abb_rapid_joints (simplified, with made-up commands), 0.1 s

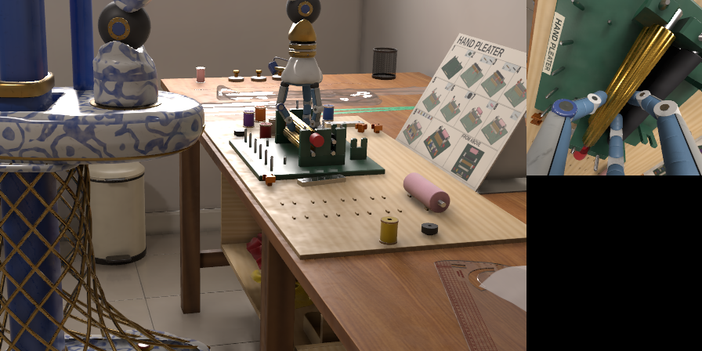R joints 5 24 3 121 -7 34 -9, 446 -30 890, 1 -5 -100, 98 21 0, 32, tips 0 -19 149, 19 16 150, -22 17 152. Torso joints 535. Base. Camera 326 -1908 1338, 2 96 -29, 100 -2 2
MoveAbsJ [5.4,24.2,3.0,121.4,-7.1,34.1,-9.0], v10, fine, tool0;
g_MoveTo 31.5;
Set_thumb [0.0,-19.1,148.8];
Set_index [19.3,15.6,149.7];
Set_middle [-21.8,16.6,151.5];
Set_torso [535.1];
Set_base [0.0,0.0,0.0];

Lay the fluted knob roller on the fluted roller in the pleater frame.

MoveAbsJ [5.1,25.4,2.8,121.7,-7.4,32.5,-8.7], v80, fine, tool0;
g_MoveTo 16.4;
Set_thumb [0.0,-2.6,141.4];
Set_index [15.0,4.7,146.7];
Set_middle [-19.7,9.0,149.5];
Set_base [0.0,0.1,0.0];
